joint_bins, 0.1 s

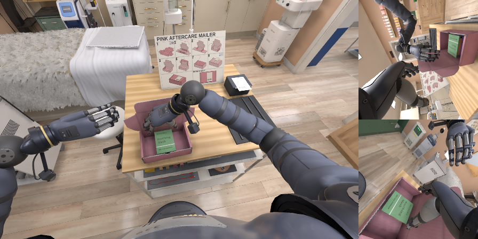R joints 43 24 -52 112 63 -78 -31, 438 12 1030, 17 1 -99, -7 100 0, 95, tips 15 -8 124, 21 102 126, 4 102 125, -12 102 122, -28 102 104. L joints -10 42 13 135 88 -54 -98, 445 202 1139, 86 -24 -45, 19 97 -15, 78, tips 15 0 124, 21 -93 125, 4 -93 125, -13 -94 121, -28 -94 107. Torso joints 821. Base. Head -8 54. Camera 123 -10 1523, 58 -8 -81, -14 -99 0

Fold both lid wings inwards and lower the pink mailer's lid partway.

125 132 131 132 130 133 123 225 128 135 128 128 124 128 128 121 128 128 122 128 128 125 130 127 126 126 128 126 130 124 198 128 126 129 128 131 129 128 128 128 128 131 128 129 130 128 128 128 128 128 128 128
